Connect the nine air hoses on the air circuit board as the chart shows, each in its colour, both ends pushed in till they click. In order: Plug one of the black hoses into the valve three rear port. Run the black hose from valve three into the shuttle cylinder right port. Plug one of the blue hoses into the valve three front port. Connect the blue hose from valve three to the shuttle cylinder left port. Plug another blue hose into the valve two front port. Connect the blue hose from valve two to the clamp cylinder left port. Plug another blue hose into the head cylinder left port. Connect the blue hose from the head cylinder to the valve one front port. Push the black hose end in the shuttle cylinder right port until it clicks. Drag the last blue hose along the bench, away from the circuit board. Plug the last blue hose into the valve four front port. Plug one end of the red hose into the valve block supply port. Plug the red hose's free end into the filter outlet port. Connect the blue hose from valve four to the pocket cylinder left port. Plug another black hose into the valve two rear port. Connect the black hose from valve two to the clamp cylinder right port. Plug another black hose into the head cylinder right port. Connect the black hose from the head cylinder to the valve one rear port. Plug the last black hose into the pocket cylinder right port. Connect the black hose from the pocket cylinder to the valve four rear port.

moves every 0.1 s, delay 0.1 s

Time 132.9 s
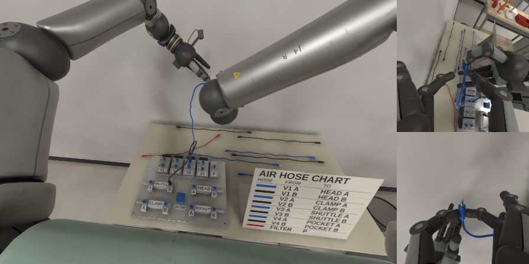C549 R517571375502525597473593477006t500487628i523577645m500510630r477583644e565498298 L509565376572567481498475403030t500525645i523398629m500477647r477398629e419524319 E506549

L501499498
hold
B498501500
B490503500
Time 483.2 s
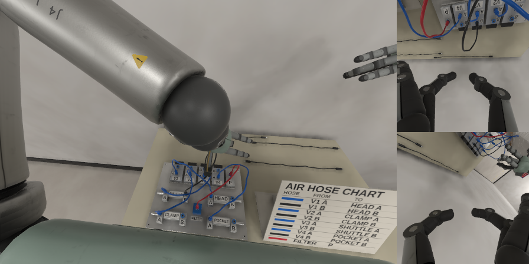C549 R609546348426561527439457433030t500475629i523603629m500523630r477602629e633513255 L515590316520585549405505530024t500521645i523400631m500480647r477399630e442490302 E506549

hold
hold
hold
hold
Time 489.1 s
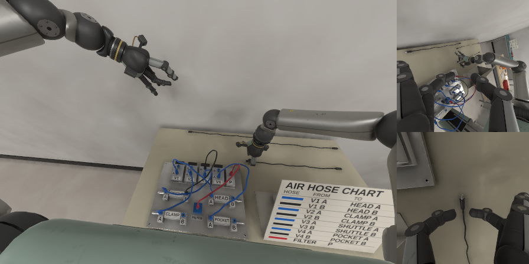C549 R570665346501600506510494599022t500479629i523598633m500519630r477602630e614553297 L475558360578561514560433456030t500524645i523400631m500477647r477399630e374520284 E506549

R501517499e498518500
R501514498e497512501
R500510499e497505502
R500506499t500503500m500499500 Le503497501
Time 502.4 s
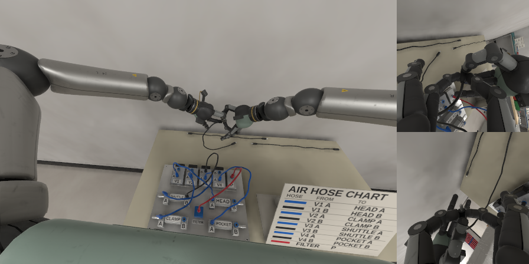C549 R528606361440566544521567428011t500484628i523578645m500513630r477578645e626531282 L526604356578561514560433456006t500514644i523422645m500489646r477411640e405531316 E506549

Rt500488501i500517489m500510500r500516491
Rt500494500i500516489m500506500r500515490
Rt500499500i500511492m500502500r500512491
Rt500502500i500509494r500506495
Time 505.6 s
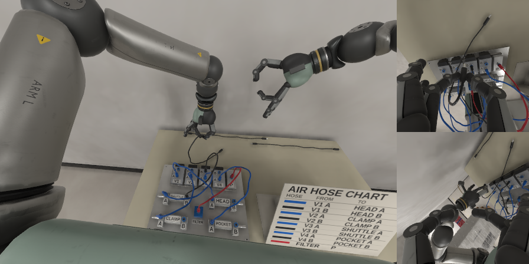C549 R548559354426561527535570438030t500475629i523602629m500523630r477601631e634520261 L504618344495598482595499468007t500514645i523423646m500489647r477423645e449510317 E506549

L474531484482491506500
L474535480485494504500r500501500e497536514
L478535475490496503500m500512495r500501500e489535513
L484533472494498501500e488527509
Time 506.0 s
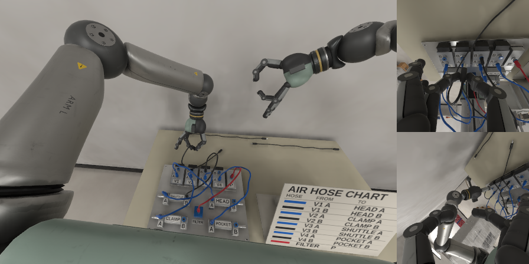C549 R548559354426561527535570438030t500475629i523602629m500523630r477601631e634520261 L494632336491590457598500480007t500514645i523422645m500489647r477422645e449523322 E506549

L490529473
L495524478
L497516485
L498510492
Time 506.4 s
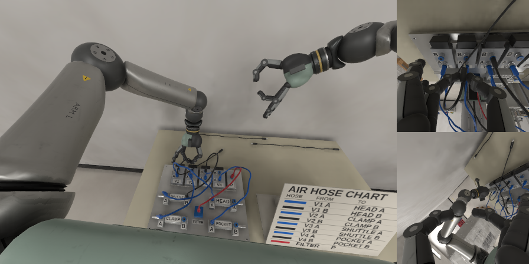C549 R548559354426561527535570438030t500475629i523602629m500523630r477601631e634521261 L491644326491588454598500481007t500514645i523422645m500489647r477423645e444533325 E506549

hold
hold
L499499499
hold
hold
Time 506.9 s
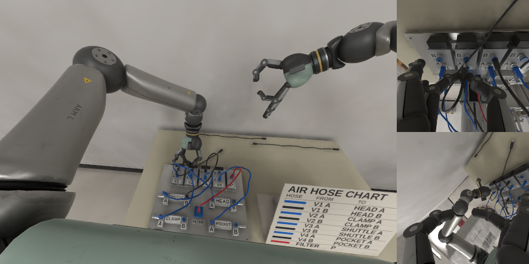C549 R548559354426561527535570438030t500475629i523602629m500523630r477601631e634520261 L490645325491588454598500481007t500514645i523422646m500489647r477423645e443534326 E506549

hold
hold
R498499499
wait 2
R498499498
hold
L499500498500500501500
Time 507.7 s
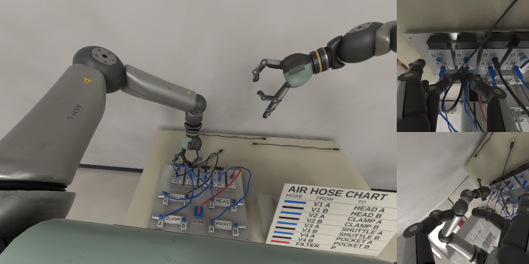C549 R548559354426561527535570438030t500475629i523602629m500523630r477601631e634520261 L490645325491588454598500481007t500514645i523422646m500489647r477423645e443534326 E506549

L500502498500500503500
L501505497500500504500
L503506496500500506500
L503506495500500506500
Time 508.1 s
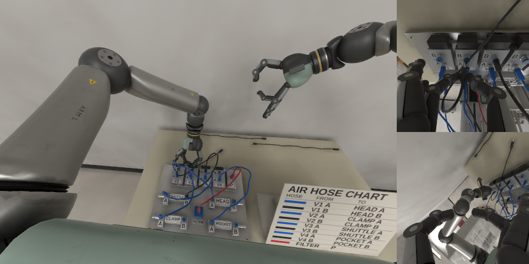C549 R548559354426561527535570438030t500475629i523602629m500523630r477601631e634521261 L491647325488588454598503481007t500514645i523422646m500489647r477423645e446535326 E506549

L502505496500500505500
L500503497
hold
hold
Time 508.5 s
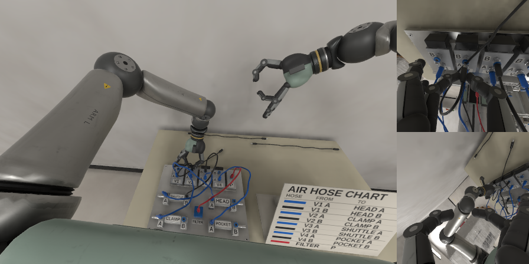C549 R548559354426561527535570438030t500475629i523602629m500523630r477601631e634520261 L492649324482587454598510481007t500514645i523422646m500489647r477423645e452537326 E506549

hold
hold
L500499499
L500500498
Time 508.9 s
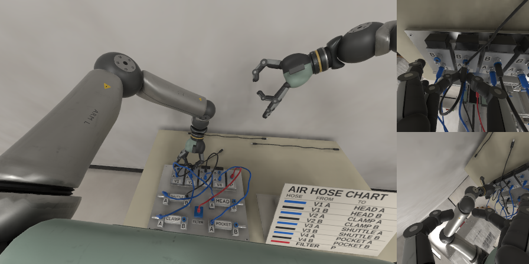C549 R548559354426561527535570438030t500475629i523602629m500523630r477601631e634520261 L492649324482587454598510481007t500514645i523422646m500489647r477423645e452537326 E506549

L500502497
L499503497
L499504498
L499505498e501511501
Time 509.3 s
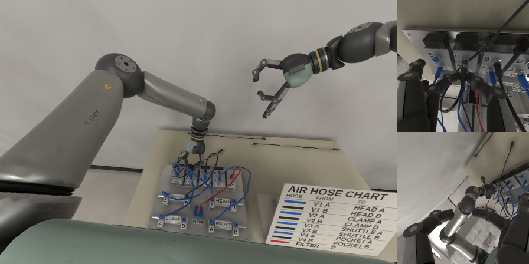C549 R548559354426561527535570438030t500475629i523602629m500523630r477601631e634520261 L492650323482587454598510481007t500514645i523422646m500489647r477423645e453538326 E506549

L499505498m500508496e501513501
Lt500494498i500500499m500508496e500508501
Lt500501502i500475484m500498503r500475484
Lt500499502m500499503
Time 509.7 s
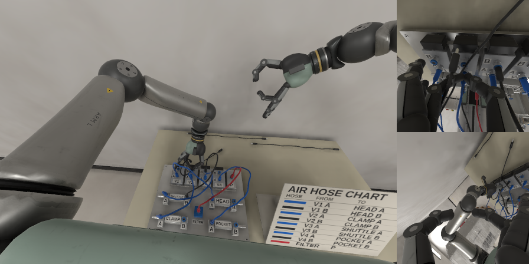C549 R548559354426561527535570438030t500475629i523602629m500523630r477601631e634521261 L492652323482587454598510481000t500510643i523422646m500496644r477423645e452541326 E506549

Lm500501502
Lt500496500m500504500
Lt500495500m500505500
Lt500497500m500502500
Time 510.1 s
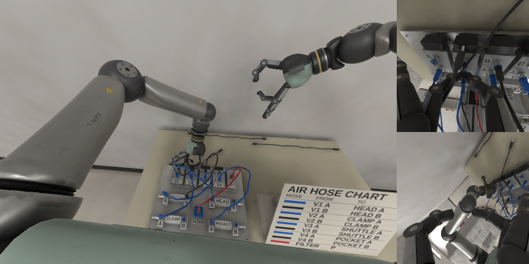C549 R548559354426561527535570438030t500475629i523602629m500523630r477601631e634521261 L492652323482587454598510481000t500510645i523398630m500495647r477399630e452541326 E506549

Lt500502499m500495499
Lt500505499m500492498
Lt500509499m500489499
Lt500511500m500487500
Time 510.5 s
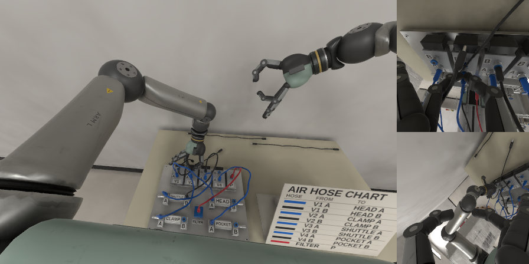C549 R548559354426561527535570438030t500475629i523602629m500523630r477601631e634521261 L492652323482587454598510481001t500511645i523398629m500492647r477398629e452541326 E506549

Lt500512500m500488500
hold
Lt500505500
hold
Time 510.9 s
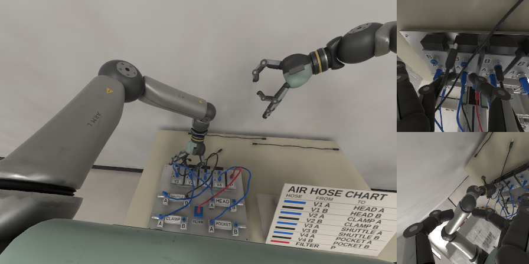C549 R548559354426561527535570438030t500475629i523602629m500523630r477601631e634521261 L492652323482587454598510481026t500522645i523398629m500479646r477398629e452541326 E506549

hold
hold
L499499500
L499498502
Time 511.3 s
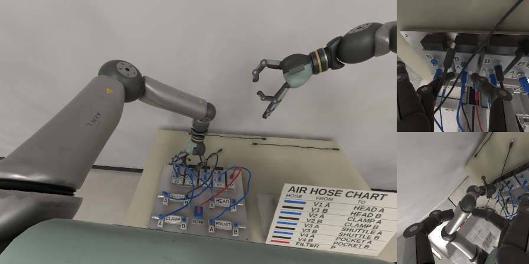C549 R548559354426561527535570438030t500475629i523602629m500523630r477601631e634521261 L492652323482587454598510481029t500524645i523398629m500477646r477398629e452541326 E506549

L499496503
L499495504
L500495503
L500497502
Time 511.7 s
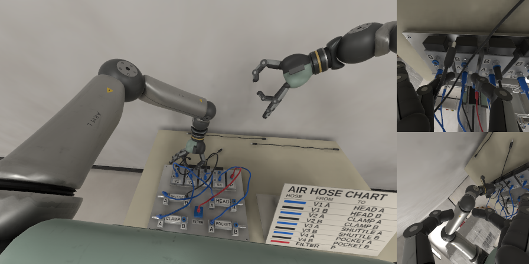C549 R548559354426561527535570438030t500475629i523602629m500523630r477601631e634521261 L492651324482587454598510481029t500524645i523398629m500477646r477398629e452541326 E506549

L499498500
hold
hold
L499499499
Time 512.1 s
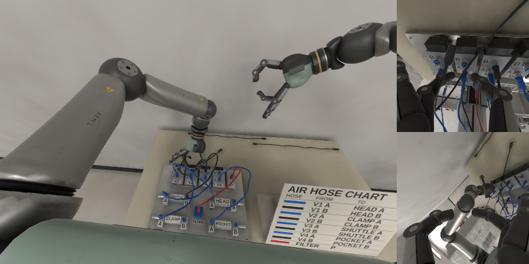C549 R548559354426561527535570438030t500475629i523602629m500523630r477601631e634521261 L492650325482587454598510481029t500524645i523398629m500477646r477398629e453540326 E506549

hold
hold
hold
hold
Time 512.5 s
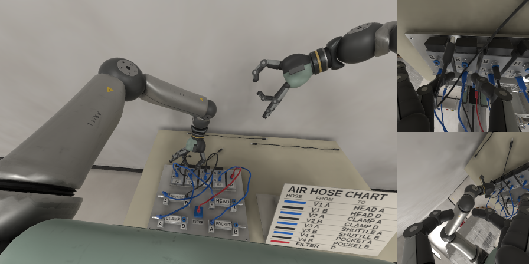C549 R548559354426561527535570438030t500475629i523602629m500523630r477601631e634521261 L493650325482587454598510481029t500524645i523398629m500477646r477398629e453540326 E506549

hold
hold
hold
hold
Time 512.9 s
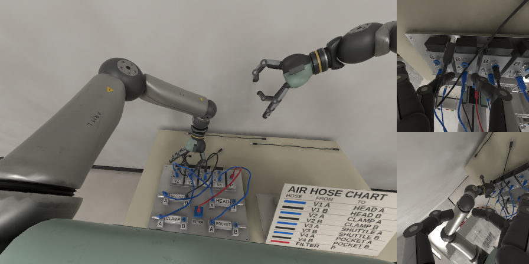C549 R548559354426561527535570438030t500475629i523602629m500523630r477601631e634521261 L493650325482587454598510481029t500524645i523398629m500477646r477398629e453540326 E506549

hold
hold
hold
hold
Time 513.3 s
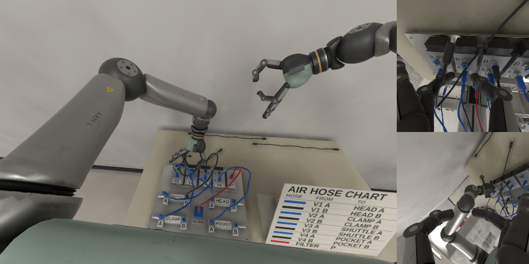C549 R548559354426561527535570438030t500475629i523602629m500523630r477601631e634521261 L493650325482587454598510481029t500524645i523398629m500477646r477398629e453540326 E506549

R497506499498500498500t500503500m500498500r500502498
R496515500496501496500t500501499m500498499
R494528503494502493500t500506497i500497503m500491496r500499500
R493540504491502490500t500502500i500501500m500498500r500503498e483490524
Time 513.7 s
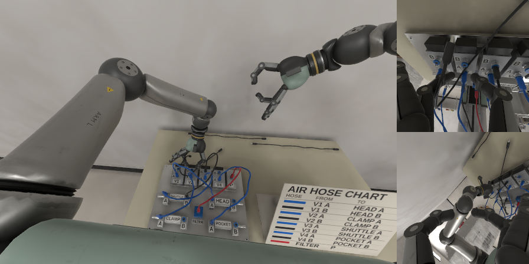C549 R547562354428564526537567436028t500477629i523602629m500522630r477600631e633520263 L493650325482587454598510481029t500524645i523398629m500477646r477398629e453540326 E506549

R491549504489502488500t500502499i500499501m500496499r500503498e476488531
R490552505488501486500t500506498i500497502m500491497r500501499
R490554505489500486500t500500501i500501499m500501502r500503497
R491555505489500486500t500502500i500502498m500497500r500501499
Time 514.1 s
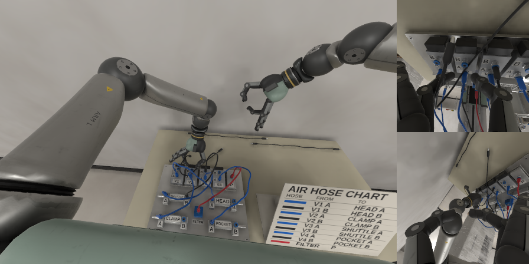C549 R544582356440579516546550426019t500480628i523600632m500516628r477600631e624515275 L493649325482587454598510481029t500524645i523398629m500477646r477398629e453540326 E506549

R491555505490499486500t500498502i500505495m500506503r500503498e464510544
R490555505490498486500e461514544
R490555504491497486500
R490555505491496486500e452521541
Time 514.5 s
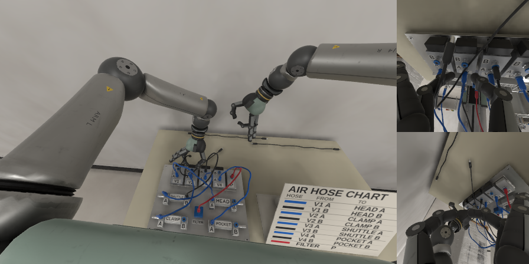C549 R541607359457590501555527421019t500480629i523599633m500517630r477603629e609518293 L493649325482587454598510481029t500524645i523398629m500477646r477398629e453540326 E506549

R490554505492496487500e451529538
R490554505492495488500i500504496r500502498e451536534
R492553505493495490500e450540529
R492552504494496491500e454541523
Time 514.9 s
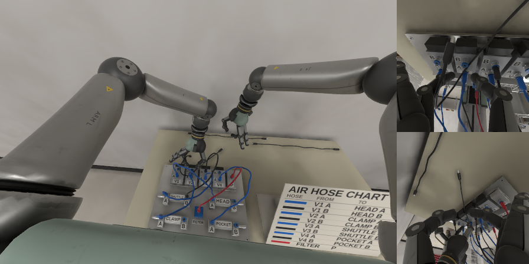C549 R538632361476596486563505423022t500480629i523598633m500519630r477601631e590530308 L493649325482587454598510481029t500524645i523398629m500477646r477398629e453540326 E506549

R495545502497497494500e463539514
R497537500499498496500i500504496e476535509
R499526499500499498500e485528504
R500516499e491519502
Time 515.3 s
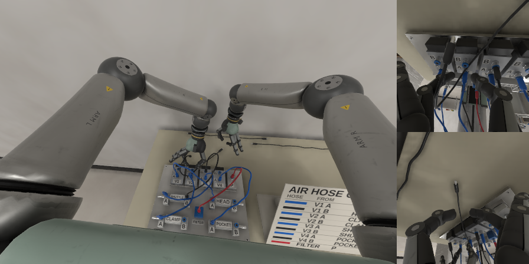C549 R536652362486597479567494426022t500479629i523598633m500519630r477601631e575546315 L493650325482587454598510481029t500524645i523398629m500477646r477398629e453540325 E506549

R500507498
Ri500506494
hold
hold
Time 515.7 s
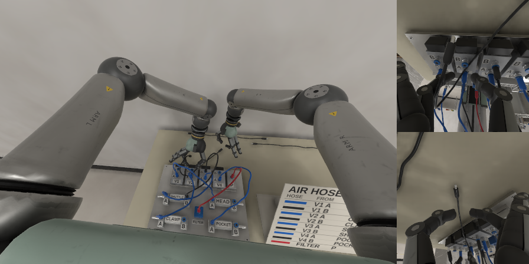C549 R535657362486597479567493426022t500479629i523598633m500519630r477601631e573550315 L493649325482587454598510481029t500524645i523398629m500477646r477398629e453540325 E506549

Ri500504496
R501499499
hold
R501499499
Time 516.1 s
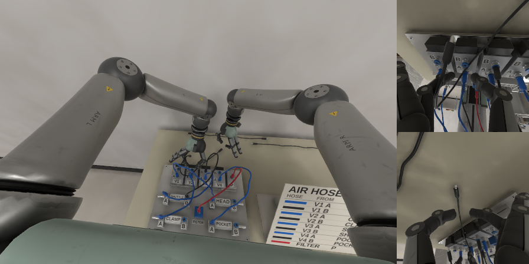C549 R535657362487597479567493426022t500479629i523599633m500519630r477601631e573550315 L493649325482587454598510481029t500524645i523398629m500477646r477398629e453540326 E506549

hold
Ri500504496
hold
hold
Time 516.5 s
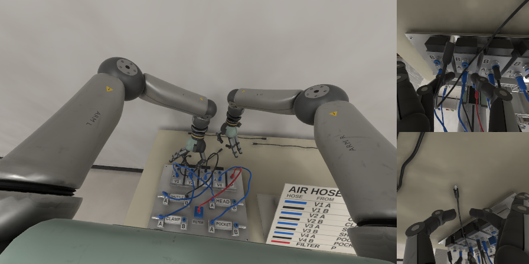C549 R536657362486597479567493426022t500479629i523598633m500519630r477601631e573550315 L493649325482587454598510481029t500524645i523398629m500477646r477398629e453540326 E506549

R499504499
R498510500i500504496
R497519502500499500500
R496524504500498500500
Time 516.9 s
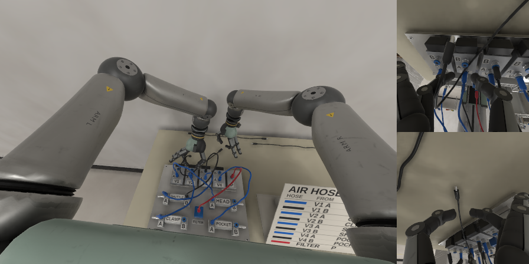C549 R535659363486597479567493426022t500479629i523598633m500519630r477601631e572552315 L493649325482587454598510481029t500524645i523398629m500477646r477398629e453540326 E506549

R496524503
R497520502i500504496e481526499
R499517500i500506494
R500514498
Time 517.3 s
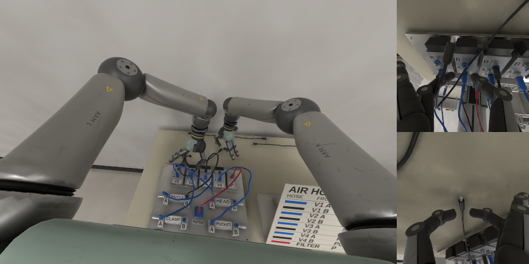C549 R534669365487597478568493427022t500479629i523598633m500519630r477601631e565561315 L493650325482587454598510481029t500524645i523398629m500477646r477398629e453540325 E506549

R500510498
R500506497t500502500i500504496m500499500r500502498
R500502498t500505500m500495500
R500501498
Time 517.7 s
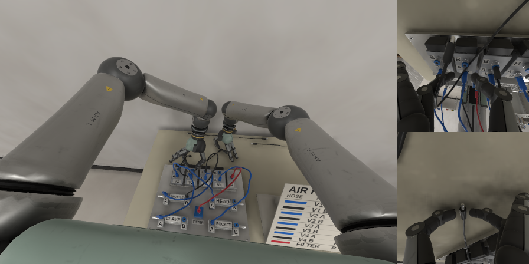C549 R534674365487597478568493427022t500479629i523599632m500519630r477601631e562566315 L493649325482587454598510481029t500524645i523398629m500477646r477398629e453540326 E506549

Rt500504500m500495500
Rt500503500m500495500
Rt500503500i500504496m500495500
Rt500503500m500495500
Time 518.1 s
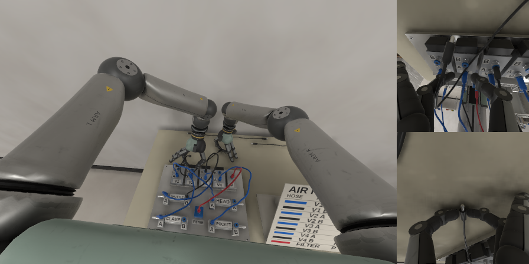C549 R534675365487597479568493427012t500484629i523598633m500514630r477600631e562566315 L493649325482587454598510481029t500524645i523398629m500477646r477398629e453540326 E506549

Rt500499500m500499500
Rt500504497i500503498m500491495r500501499
Rt500510493i500499500m500482488r500498502
Rt500514490i500496503m500477483r500495504
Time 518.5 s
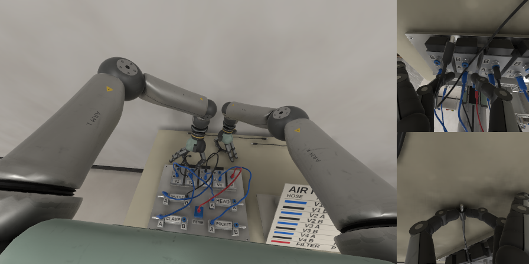C549 R534675365487597479568493427009t500485629i523598633m500511631r477600631e562566315 L493649325482587454598510481029t500524645i523398629m500477646r477398629e453540326 E506549

Ri500494505m500479484r500493505
Rt500515491i500493505m500477484r500493505
Rt500512493m500481488r500493505
R500499497t500511495i500493505m500483490r500493504
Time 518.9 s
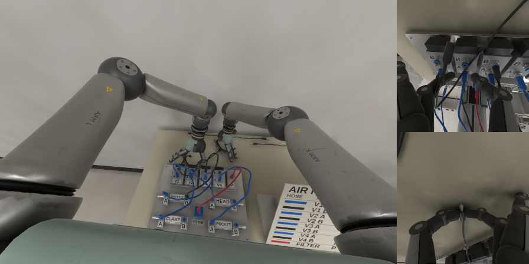C549 R534675365487597479568493427006t500486628i523596635m500510630r477593637e562566315 L493649325482587454598510481029t500524645i523398629m500477646r477398629e453540326 E506549

Rt500512493i500493504m500481487r500493504
Rt500513492i500493504m500479485r500495503
R499500498t500515490i500493504m500477482r500494503
hold
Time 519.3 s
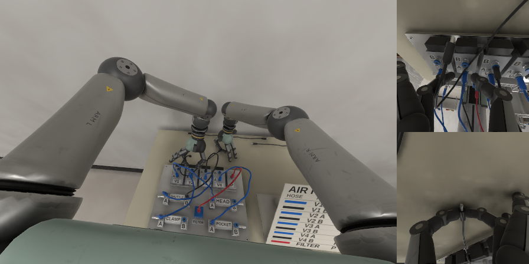C549 R534675365487597478568493427006t500486628i523593637m500510630r477585642e562566315 L493649325482587454598510481029t500524645i523398629m500477646r477398629e453540326 E506549

R499499498t500516490i500493504m500476482
R499497498r500496502
R501493499
R504488500t500515490i500493504r500497501
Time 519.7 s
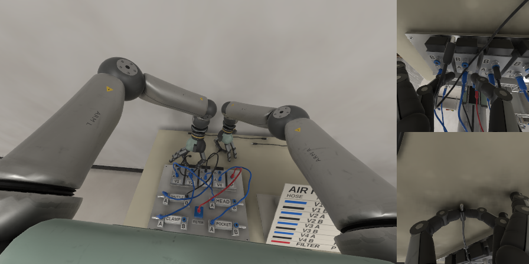C549 R534674364487597478568493427006t500487628i523590638m500510631r477580644e562565315 L493649325482587454598510481029t500524645i523398629m500477646r477398629e453540326 E506549

R510483501t500512493i500493504m500479486r500497501
R516479502t500509495i500493504m500484490r500496501
R522478503t500507496i500494503m500487492r500498501
R526480501i500494503
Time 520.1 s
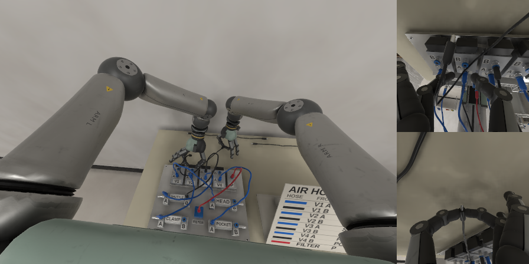C549 R539667366487597479568493427006t500487629i523582643m500510631r477576646e567560315 L493649325482587454598510481029t500524645i523398629m500477646r477398629e453540325 E506549

R530483499r500501500
R532486498e516496497
R534487497e516499498
R534488496
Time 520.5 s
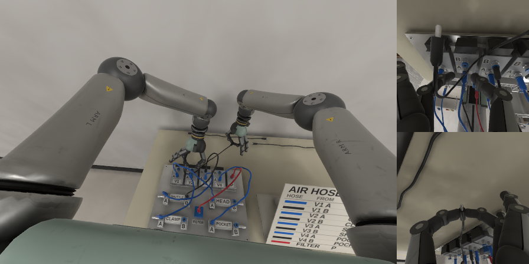C549 R552660367487597479568494427006t500486629i523577645m500510631r477576646e576555315 L493649325482587454598510481029t500524645i523398629m500477646r477398629e453540326 E506549

R534487497
R534487497
R533487496
R534487495
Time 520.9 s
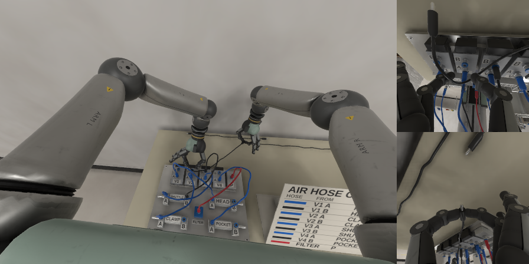C549 R566656366487597479568493427006t500486629i523577645m500510631r477576646e584552313 L493650325482587454598510481029t500524645i523398629m500477646r477398629e453540326 E506549

R535487495500502500500
R535488492500505500500
R535487490500508500500
R537487489500509500500
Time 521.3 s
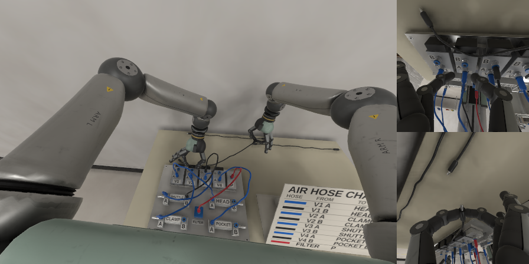C549 R583650364486597480565494424006t500486629i523577645m500510631r477576646e593548309 L493650325482587454598510481030t500524645i523398629m500477646r477398629e453540325 E506549

R536487488499509500500
R536487488499510500500
R536487489500510500500
R536487489500509499500
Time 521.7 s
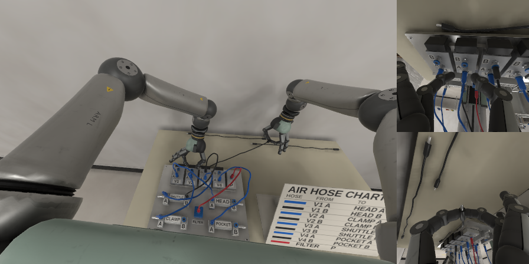C549 R597646361483597481554493416006t500486629i523577645m500510631r477576646e603545304 L493650325482587454598510481030t500524645i523398629m500477646r477398629e453540326 E506549

R536485488500509499500
R533485486500508500500
R533481483500506500500
R531477480500504500500
